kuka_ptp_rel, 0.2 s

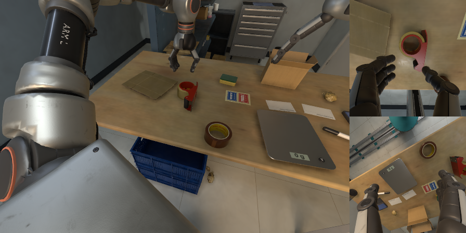R joints 130 2 -114 54 -46 98 136, 558 17 347, 0 0 -100, 0 100 0, 126, tips 0 -75 145, 23 74 147, 0 74 147, -23 74 147. L joints -44 139 24 71 -47 77 -66, 612 429 179, -1 0 -100, 33 -94 0, 59, tips 0 41 145, 23 -35 147, 0 -35 147, -23 -35 147. Torso joints 663. Base. Camera 111 53 495, 53 46 -71, 65 -76 0

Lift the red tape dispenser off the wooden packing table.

R: PTP_REL {A1 0.01, A2 -0.08, A3 0.00, A4 -0.01, A5 0.01, A6 -0.01, A7 0.06}
L: PTP_REL {A1 -6.45, A2 3.12, A3 1.24, A4 -6.79, A5 2.55, A6 -1.07, A7 0.65}
L: GRIP(49.0)
L: SET_thumb({thumb_x 0.0, thumb_y -6.0, thumb_z 0.0})
L: SET_index({index_x 0.0, index_y -1.5, index_z -1.0})
L: SET_middle({middle_x 0.0, middle_y -1.5, middle_z -1.0})
L: SET_ring({ring_x 0.0, ring_y -1.5, ring_z -1.0})
